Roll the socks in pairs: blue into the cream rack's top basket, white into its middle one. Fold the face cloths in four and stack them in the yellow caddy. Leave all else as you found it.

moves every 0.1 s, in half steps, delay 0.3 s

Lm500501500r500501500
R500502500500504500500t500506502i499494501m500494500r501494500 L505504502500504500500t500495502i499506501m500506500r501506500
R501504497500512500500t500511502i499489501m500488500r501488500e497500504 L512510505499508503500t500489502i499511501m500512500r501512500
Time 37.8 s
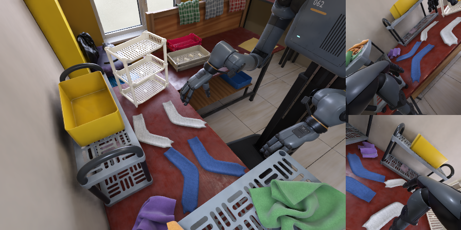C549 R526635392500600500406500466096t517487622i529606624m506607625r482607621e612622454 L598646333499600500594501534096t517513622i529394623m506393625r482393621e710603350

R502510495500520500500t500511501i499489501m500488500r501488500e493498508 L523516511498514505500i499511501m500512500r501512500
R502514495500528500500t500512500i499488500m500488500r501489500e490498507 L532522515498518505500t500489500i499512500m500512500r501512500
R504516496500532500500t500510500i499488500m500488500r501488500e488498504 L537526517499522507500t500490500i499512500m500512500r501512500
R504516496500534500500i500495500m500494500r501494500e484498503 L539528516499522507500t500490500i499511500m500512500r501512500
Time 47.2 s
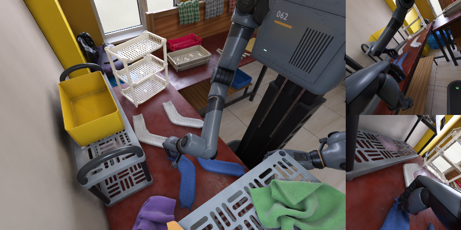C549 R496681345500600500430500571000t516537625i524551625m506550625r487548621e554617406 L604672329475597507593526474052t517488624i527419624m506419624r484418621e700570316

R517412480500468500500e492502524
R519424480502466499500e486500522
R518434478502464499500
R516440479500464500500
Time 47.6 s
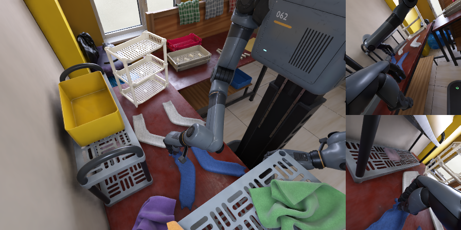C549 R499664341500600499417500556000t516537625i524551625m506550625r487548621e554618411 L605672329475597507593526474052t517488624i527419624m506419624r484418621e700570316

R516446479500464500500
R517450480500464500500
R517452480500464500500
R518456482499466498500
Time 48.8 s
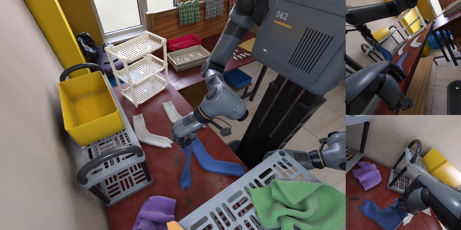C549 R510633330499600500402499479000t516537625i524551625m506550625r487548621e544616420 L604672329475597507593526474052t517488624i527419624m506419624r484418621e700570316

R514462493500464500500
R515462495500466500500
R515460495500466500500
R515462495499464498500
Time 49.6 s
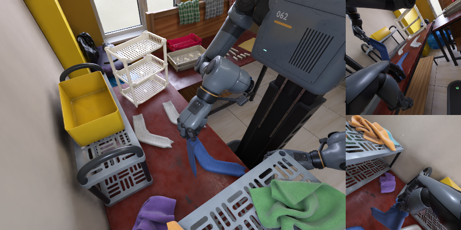C549 R516617328500600500425500434000t516537625i524551625m506550625r487548621e538613423 L604672329475597507593526474052t517488624i527419624m506419624r484418621e700570316

R517474498499466498500
R519478497499464498500
R520482499502464499500
R521486501502464499500
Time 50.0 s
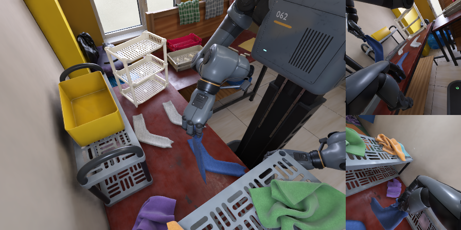C549 R520610327499600500445499417000t516537625i524551625m506550625r487548621e534611424 L604672329475597507593526474052t517488624i527419624m506419624r484418621e700570316

R519490502500466500500
R521494501499466498500
R523494502499464498500
R526496503500464500500
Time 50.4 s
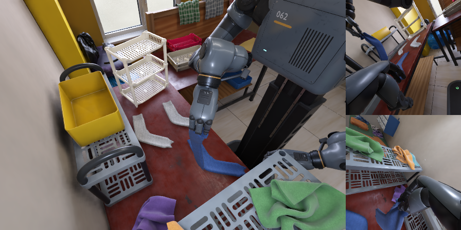C549 R524607327500600500469500405000t516537625i524551625m506550625r487548621e531609425 L604672329475597507593526474052t517488624i527419624m506419624r484418621e700570316

R529498506500464500500
R530498507499466498500
R532496506499466498500
R532496506500464500500
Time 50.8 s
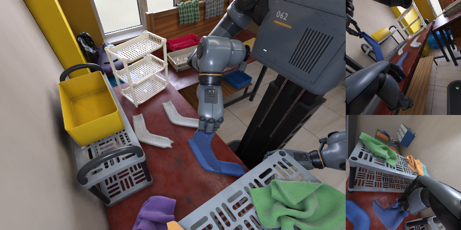C549 R531606328499600500499500400000t515537625i524551625m506550625r487548621e529607426 L604672329475597507593526474052t517488624i527419624m506419624r484418621e700570316

R535498507500464500500
R535500507502466499500
R529500508502472499500
R521498505499480498500
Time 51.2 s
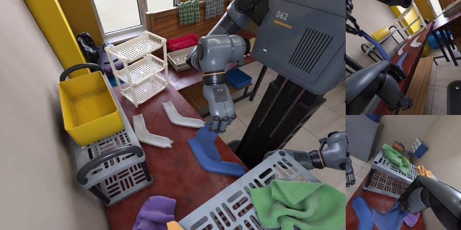C549 R538605329500600500525500403000t515537625i524551625m506550625r487548621e528606427 L604672329475597507593526474052t517488624i527419624m506419624r484418621e700570316

R511498504499490498500
hold
hold
hold
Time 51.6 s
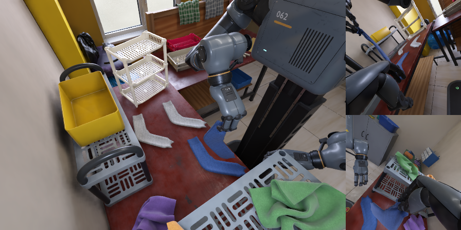C549 R543605331500600500540500408000t515537625i524551625m506550625r487548621e527606426 L604672329475597507593526474052t517488624i527419624m506419624r484418621e700570316

hold
hold
hold
hold
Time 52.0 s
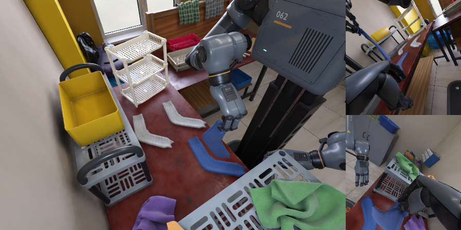C549 R543605331500600500540500408000t515537625i524551625m506550625r487548621e527606426 L604672329475597507593526474052t517488624i527419624m506419624r484418621e700570316

hold
hold
hold
hold
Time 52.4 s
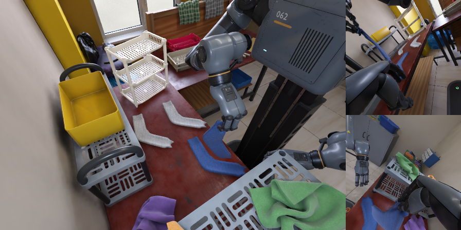C549 R543605331500600500540500408000t515537625i524551625m506550625r487548621e527606426 L604672329475597507593526474052t517488624i527419624m506419624r484418621e700570316

hold
hold
hold
hold
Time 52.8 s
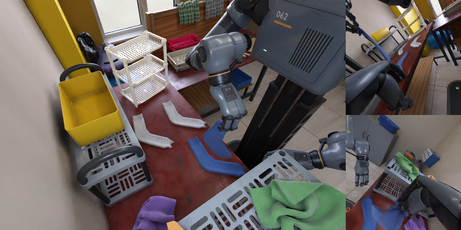C549 R543605331500600500540500408000t515537625i524551625m506550625r487548621e527606426 L604672329475597507593526474052t517488624i527419624m506419624r484418621e700570316

hold
hold
hold
hold
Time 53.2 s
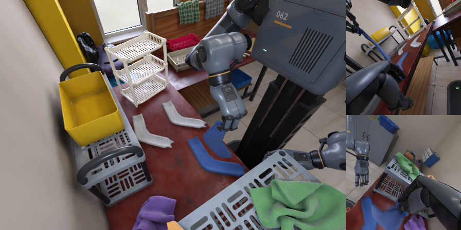C549 R543605331500600500540500408000t515537625i524551625m506550625r487548621e527606426 L604672329475597507593526474052t517488624i527419624m506419624r484418621e700570316

hold
hold
hold
hold
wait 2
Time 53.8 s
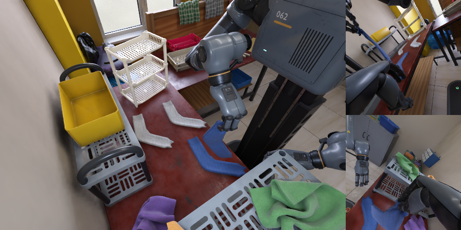C549 R543605331500600500540500408000t515537625i524551625m506550625r487548621e527606426 L604672329475597507593526474052t517488624i527419624m506419624r484418621e700570316

hold
hold
hold
hold
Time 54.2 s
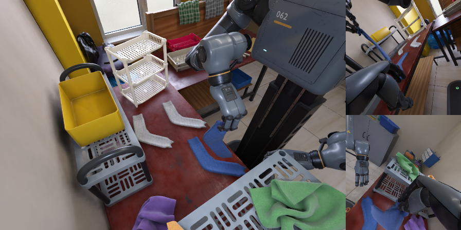C549 R543605331500600500540500408000t515537625i524551625m506550625r487548621e527606426 L604672329475597507593526474052t517488624i527419624m506419624r484418621e700570316

hold
hold
hold
hold
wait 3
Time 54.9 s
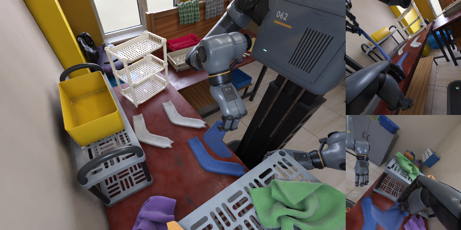C549 R543605331500600500540500408000t515537625i524551625m506550625r487548621e527606426 L604672329475597507593526474052t517488624i527419624m506419624r484418621e700570316

R505504497497494499500
R509510496492490497500
R514516493488484495500
R521520492486480494500
R522522489485478492500
R522522489486478489500
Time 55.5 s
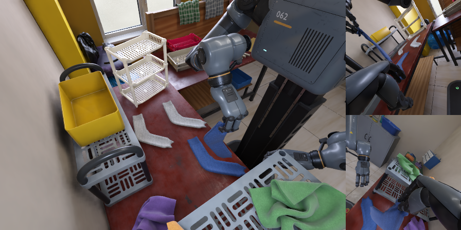C549 R544606330502600496545496411000t515537625i524551625m506550625r487548621e528607428 L604672329475597507593526474052t517488624i527419624m506419624r484418621e700570316

R520522490486478489500
R520522490486478489500
R520522490488478488500e520514499
R522522489487478487500
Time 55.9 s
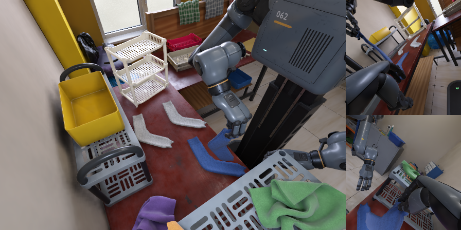C549 R549611327510599487558483420000t515537625i524551625m506550625r487548621e532609430 L604672329475597507593526474052t517488624i527419624m506419624r484418621e700570316

R521522488487480487500
R519522488488480488500
R519522488489478487500
R519522488488478486500
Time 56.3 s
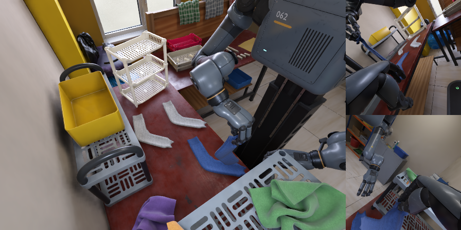C549 R553615325520596480567472432000t515537625i524551625m506550625r487548621e535611430 L604672329475597507593526474052t517488624i527419624m506419624r484418621e700570316

R521522488490478485500
R519522488491480487500
R515518490492482488500
R511512495496488491500
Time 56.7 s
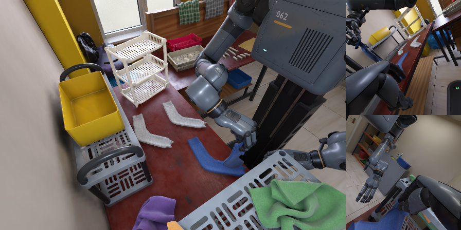C549 R558620322533591476574459446000t515537625i524551625m506550625r487548621e537613427 L604672329475597507593526474052t517488624i527419624m506419624r484418621e700570316

R505506497498494496500
hold
R500500500
R500500500500500500500
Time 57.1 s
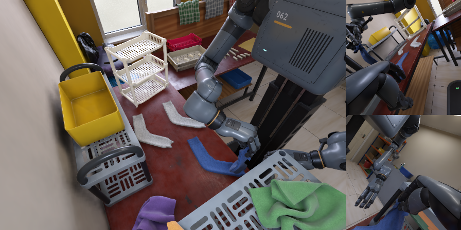C549 R562624320544587476576450458000t515537625i524551625m506550625r487548621e538613423 L604672329475597507593526474052t517488624i527419624m506419624r484418621e700570316

hold
hold
hold
hold
hold
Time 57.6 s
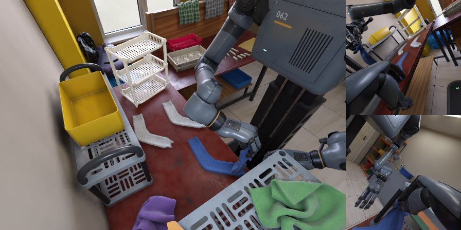C549 R562624320544587476576450459000t515537625i524550625m506550625r487548621e538613423 L604672329475597507593526474052t517488624i527419624m506419624r484418621e700570316

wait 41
R496508506
R489518514500502500500
R481528520500504500500
R478534524500506500500
R476540528500506500500
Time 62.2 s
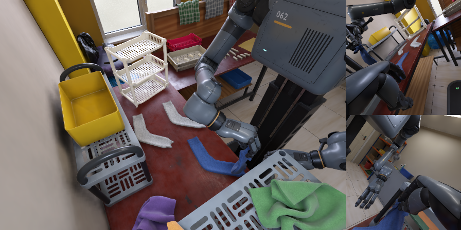C549 R562624321544587476576450459000t515537625i524550625m506550625r487548621e538613423 L605672329475597507593526474052t517488624i527419624m506419624r484418621e700570316

R476540528500506500500
R476540528501506502500
R475538526501508502500
R474538524501508502500
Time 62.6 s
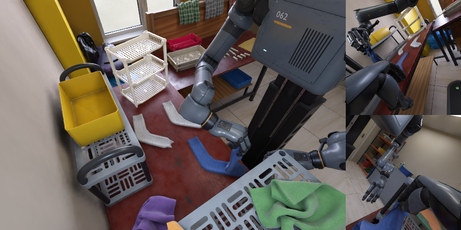C549 R557632325543587475575450456000t515537625i524550625m506550625r487548621e540614430 L604672329475597507593526474052t517488624i527419624m506419624r484418621e700570316

R475540526501508502500
R477540525503508501500
R477540525503510501500
R475538526501510502500
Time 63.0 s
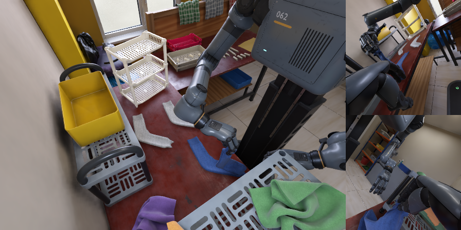C549 R551641332541587472572451451000t515537625i524550625m506550625r487548621e543615437 L604672329475597507593526474052t517488624i527419624m506419624r484418621e700570316

R475538526502510504500
R475538526502510504500
R475540526502512504500
R477540525501514502500
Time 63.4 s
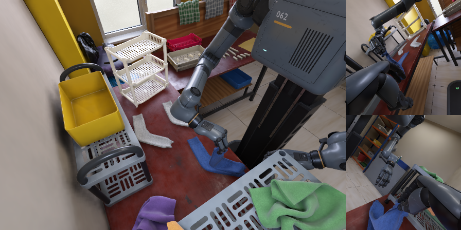C549 R546649336538588471569452446000t515537625i524550625m506550625r487548621e544615441 L604672329475597507593526474052t517488624i527419624m506419624r484418621e700570316

R478540527503514501500
R478538527504514503500
R476538528504514503500
R475538526502516504500
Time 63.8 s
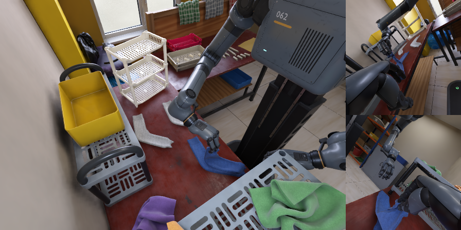C549 R540659342533589468564454439000t515537625i524550625m506550625r487548621e548615447 L604672329475597507593526474052t517488624i527419624m506419624r484418621e700570316

R477540525504518503500
R478540527504518504500
R476538528504518504500
R476536528504520504500
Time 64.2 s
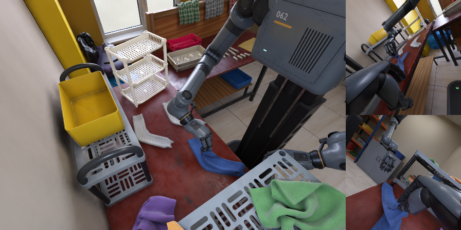C549 R534667348528590467558456431000t515537625i524550625m506550625r487548621e551615451 L604672329475597507593526474052t517488624i527419624m506419624r484418621e700570316

R478534529506520504500
R481528525504518503500
R486520516504514503500
R493510508
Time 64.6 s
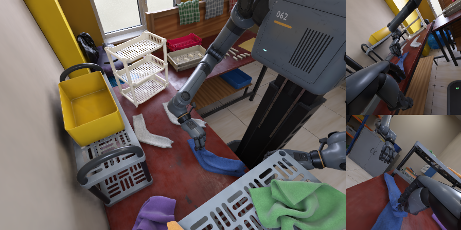C549 R529674353522592466550460423000t515537625i524550625m506550625r487548621e554614454 L604672329475597507593526474052t517488624i527419624m506419624r484418621e700570316

hold
R500500500
hold
hold
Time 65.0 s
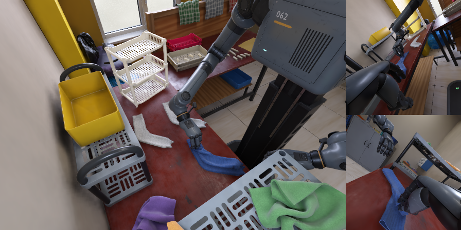C549 R526679357517593467542463417000t515537625i524550625m506550625r487548621e557614456 L605672329475597507593526474052t517488624i527419624m506419624r484418621e700570316

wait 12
R499500503500502500500t504520493i499490496m500495497r500501500
R496498506503504501500t503505497i500504500m500507500r499513502
R495498512505504502500t502483500i502526503m500525502r497529502
R494496514505502502500t502470499i503534500m500534500r497531501
R495494512506502504500t501470499m500527499r498521499
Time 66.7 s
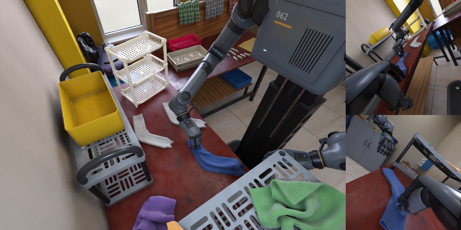C549 R526679357517593467542463417000t515537625i524550625m506550625r487548621e557614456 L604672329475597507593526474052t517488624i527419624m506419624r484418621e700570316

R496492511506502504500t500482499i502518497m500515498r499510498
R496492511506502504500i501508498r499508498
R495490509506502504500
R495488509508500503500
